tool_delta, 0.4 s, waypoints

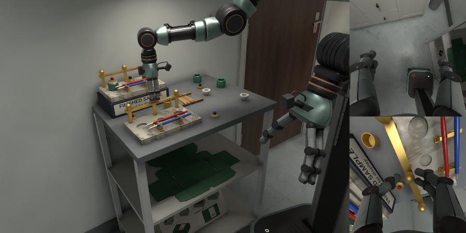R -114 430 1005, 0 100 1, 25 1 -97, 29, tips 0 -24 146, 12 23 147, -12 22 147. L 218 362 482, -40 91 -12, -30 0 96, 126, tips 0 75 145, 12 -74 147, -12 -74 147. Base. Camera 534, -3 46 89, 100 6 0

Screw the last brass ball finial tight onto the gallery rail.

R498501499500499391488t500507500i500494500m500494500 L500500500 B500500500
